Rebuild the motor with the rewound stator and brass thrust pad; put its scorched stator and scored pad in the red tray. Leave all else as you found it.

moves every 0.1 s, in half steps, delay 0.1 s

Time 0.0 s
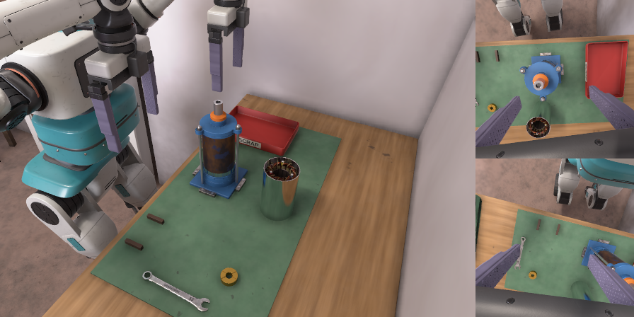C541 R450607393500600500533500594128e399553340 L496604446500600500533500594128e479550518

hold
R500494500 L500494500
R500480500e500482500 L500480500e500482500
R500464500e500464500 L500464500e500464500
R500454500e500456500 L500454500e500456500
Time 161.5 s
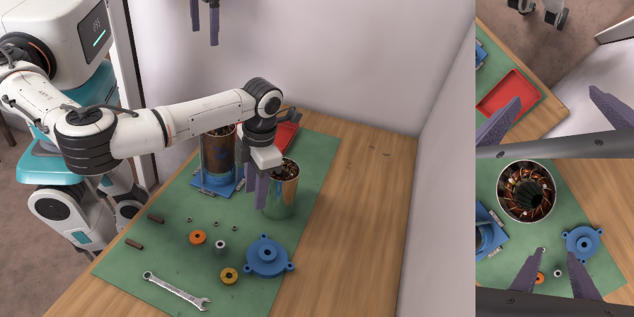C541 R513649389501600499535499406045e448581350 L474613532500600500449500586128e422552586

R467432572500526500500
R469432571500524502496
R469432571502524502500
R469432569502524502496
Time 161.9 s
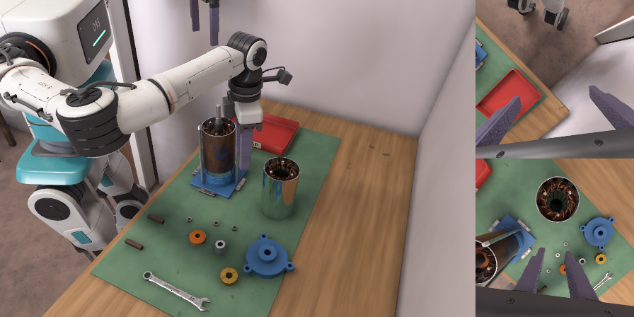C541 R506634405501600500516499401037e450575353 L474613532500600500449500586128e422552586

R467432570500526502500e518456535
R467434574500526500500e518456539
R466446580500528500500
R464464584500530502500
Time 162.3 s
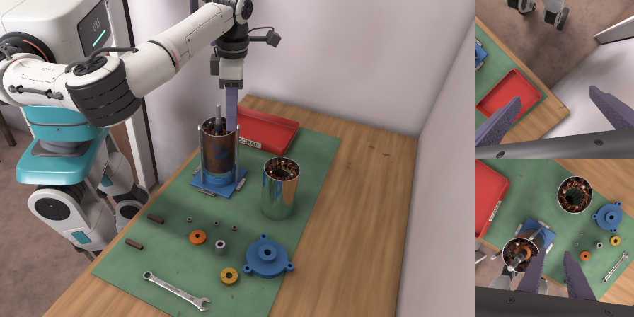C541 R498619421501600499496499400033e454566360 L474613532500600500449500586128e422552586

R464486582500528502500
R467510574502526500500
R480536545502516500500
R493554516
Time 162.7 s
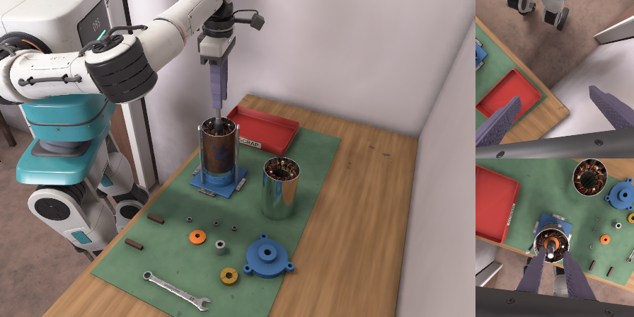C541 R491618438501600500476500403033e458562370 L474613533500600500449500586128e422552586

R500554502500502500500
R500540500
R500520500
R500506500
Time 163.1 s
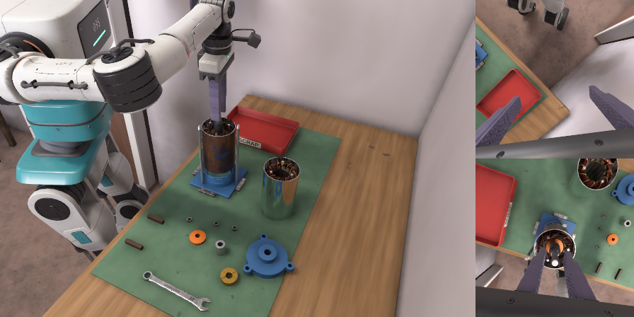C541 R490628438500600499475499403033e460567371 L474613532500600500449500586128e422552586

hold
R500500500502500500467
hold
hold
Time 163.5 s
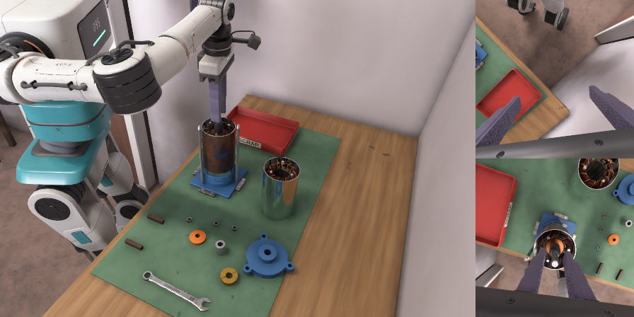C541 R490628438500600500475500403033e460567370 L474613532500600500449500586128e422552586

hold
hold
hold
hold
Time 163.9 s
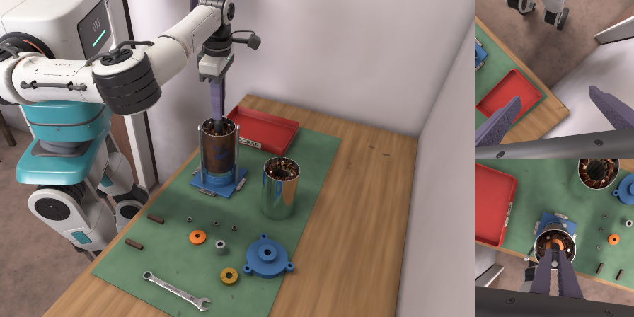C541 R490628438500600500475500403012e460567370 L474613532500600500449500586128e422552586

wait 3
R500486500
R500470500
R500448500
R498430502
R498408502
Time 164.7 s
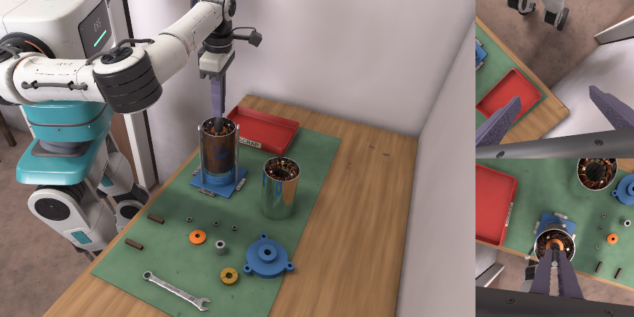C541 R491624438500600500475500403012e459566370 L475613532500600500449500586128e422552586

R498398502
R498398502e485440515
R498404502e479432515
R498402500e473426519
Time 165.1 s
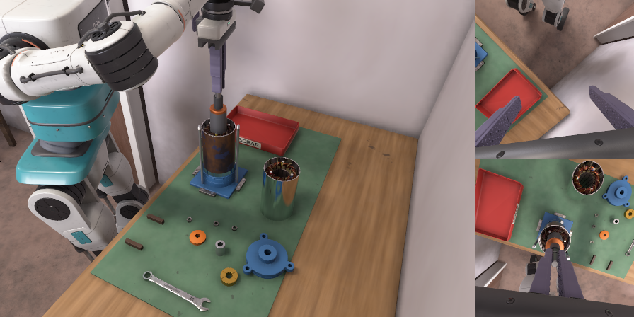C541 R490606438500600500475500403012e457556373 L475613532500600500449500586128e422552586

R498400500e469426523
R498400500500500498500e467432526
R502406492500502498500e465436524
R515430467500512496500e466454504
